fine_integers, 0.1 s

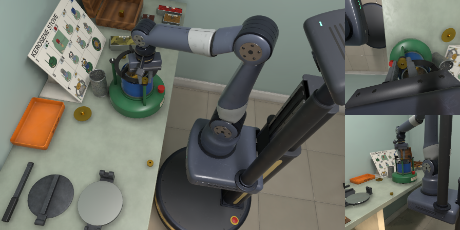R 387 -102 236, 0 0 -100, 95 31 0, 25. Base. Camera 266 554 1035, 0 -54 -84, -99 -13 9
38687,-10162,23593,18509,25367,-66,2453,0,0,0

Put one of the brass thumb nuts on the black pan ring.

38716,-10216,23479,24063,20108,35,2076,1,-3,0
